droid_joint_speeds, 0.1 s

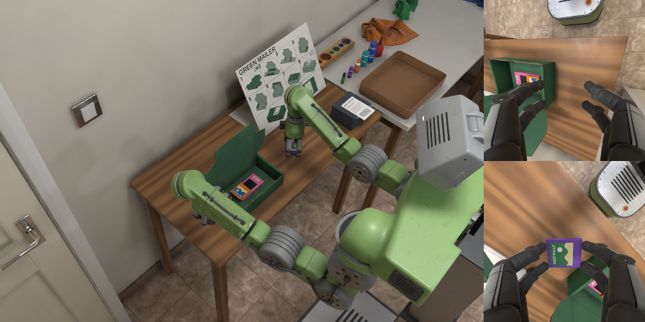R joints -1 6 67 43 66 -156 -66, 562 -187 878, 0 -1 -100, -69 73 0, 53, tips 18 -34 146, 18 34 146, -18 34 146, -18 -35 146. L joints 12 6 79 26 86 -151 -31, 556 207 907, 0 -37 -93, 0 93 -37, 60, tips 18 38 147, 18 -38 147, -18 -38 147, -18 38 147. Torso joints 627. Base. Camera -48 728 2182, 42 -45 -79, -72 -69 0

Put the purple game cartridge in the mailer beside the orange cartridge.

[-0.29, 0.17, 0.01, -0.29, -0.22, 0.31, 0.76, 0.70, 0.000, 0.000, 0.000, 0.000, 0.000, 0.000, 0.000, 0.000, 0.000, 0.000, 0.000, 0.000, 0.00, 0.00, -0.01, 0.00, 0.00, 0.00, 0.00, 0.53, 0.000, 0.000, 0.000, 0.000, 0.000, 0.000, 0.000, 0.000, 0.000, 0.000, 0.000, 0.000, 0.000, 0.000, 0.000, 0.00]
